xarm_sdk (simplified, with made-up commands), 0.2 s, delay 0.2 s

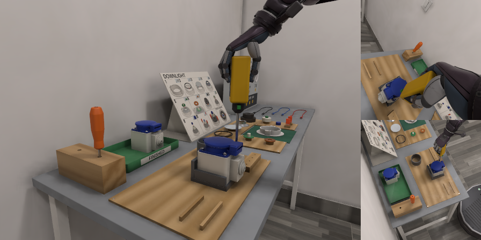R 290 -421 259, -1 -4 -100, 100 9 -1, 37, tips 12 15 104, 17 64 105, 3 65 105, -11 66 102, -23 60 92. Base. Camera 268 138 283, 28 -93 -23, -96 -29 0
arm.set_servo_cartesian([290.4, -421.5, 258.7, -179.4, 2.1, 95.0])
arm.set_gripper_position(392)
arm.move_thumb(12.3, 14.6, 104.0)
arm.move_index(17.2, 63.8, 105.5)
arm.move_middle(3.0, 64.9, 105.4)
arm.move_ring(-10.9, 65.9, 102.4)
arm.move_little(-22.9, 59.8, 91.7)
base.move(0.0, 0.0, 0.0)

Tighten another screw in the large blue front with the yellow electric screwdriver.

arm.set_servo_cartesian([290.6, -420.3, 251.1, -179.6, 2.2, 95.1])
arm.set_gripper_position(228)
arm.move_thumb(12.7, 35.4, 99.2)
arm.move_index(17.3, 53.4, 103.8)
arm.move_middle(3.3, 58.0, 103.7)
arm.move_ring(-10.5, 61.5, 101.3)
arm.move_little(-22.8, 59.7, 91.7)
base.move(-0.1, 0.0, 0.0)
